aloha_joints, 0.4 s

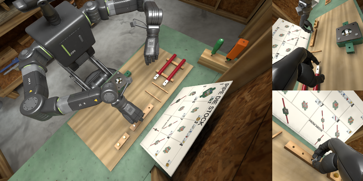R joints 107 25 -93 79 63 -67 58, 675 -88 78, 4 0 -100, 100 5 4, 3, tips 15 36 124, 24 54 125, 7 54 125, -10 42 59, -22 41 53. L joints 97 55 -68 100 100 -73 -15, 529 196 130, 0 0 -100, -50 87 0, 19, tips 15 -23 124, 15 -71 126, 6 -43 74, -10 -40 66, -22 -39 60. Torso joints 167. Base. Camera 819 -164 742, -33 25 -91, 76 64 -10
[1.685, 0.953, -1.182, 1.737, 1.748, -1.277, -0.266, 0.20, 0.015, -0.023, 0.124, 0.015, -0.071, 0.126, 0.006, -0.043, 0.074, -0.010, -0.040, 0.066, -0.022, -0.039, 0.060, 1.864, 0.434, -1.626, 1.381, 1.097, -1.172, 1.014, 0.03, 0.015, 0.036, 0.124, 0.024, 0.054, 0.125, 0.007, 0.054, 0.125, -0.010, 0.042, 0.059, -0.022, 0.041, 0.053, 0.167, 0.000, 0.000, 0.000]

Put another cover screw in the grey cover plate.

[1.687, 0.952, -1.181, 1.736, 1.748, -1.279, -0.265, 0.20, 0.015, -0.023, 0.124, 0.015, -0.071, 0.126, 0.006, -0.044, 0.074, -0.010, -0.040, 0.066, -0.021, -0.039, 0.060, 1.915, 0.599, -1.594, 1.797, 1.178, -1.160, 0.931, 0.00, 0.015, 0.041, 0.123, 0.023, 0.053, 0.125, 0.006, 0.052, 0.124, -0.011, 0.042, 0.059, -0.021, 0.041, 0.053, 0.166, 0.000, 0.000, 0.000]
